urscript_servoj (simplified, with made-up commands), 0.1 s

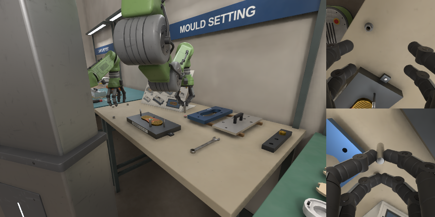R joints 2 -16 61 68 118 150 11, 474 -216 114, 0 -1 -100, -27 96 -1, 5, tips 18 -10 146, 18 11 146, -18 5 145, -18 -4 146. L joints 0 -9 48 76 116 152 -63, 480 199 100, 0 0 -100, 100 2 0, 70, tips 18 43 147, 18 -43 147, -18 -43 147, -18 43 147. Torso joints 767. Base. Camera -314 -347 325, 91 29 -29, 29 -96 -3
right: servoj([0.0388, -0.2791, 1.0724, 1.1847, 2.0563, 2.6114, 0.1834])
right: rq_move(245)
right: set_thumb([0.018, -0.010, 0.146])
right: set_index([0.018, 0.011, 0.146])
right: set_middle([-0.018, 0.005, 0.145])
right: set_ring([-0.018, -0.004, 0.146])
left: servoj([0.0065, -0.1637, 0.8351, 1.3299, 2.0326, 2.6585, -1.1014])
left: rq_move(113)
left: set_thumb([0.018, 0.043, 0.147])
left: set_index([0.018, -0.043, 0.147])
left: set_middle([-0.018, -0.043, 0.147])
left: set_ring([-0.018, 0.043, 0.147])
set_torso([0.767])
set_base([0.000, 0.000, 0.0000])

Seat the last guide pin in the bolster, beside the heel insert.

right: servoj([-0.1262, -0.2528, 1.0494, 1.1886, 2.0650, 2.6140, 0.2109])
right: rq_move(255)
right: set_thumb([0.018, 0.015, 0.131])
right: set_index([0.018, -0.024, 0.123])
right: set_middle([-0.018, -0.028, 0.122])
right: set_ring([-0.018, 0.030, 0.120])
left: servoj([0.0073, -0.1648, 0.8358, 1.3309, 2.0333, 2.6592, -1.1023])
left: set_index([0.018, -0.044, 0.147])
left: set_ring([-0.018, 0.042, 0.147])
set_base([0.000, 0.000, -0.0001])
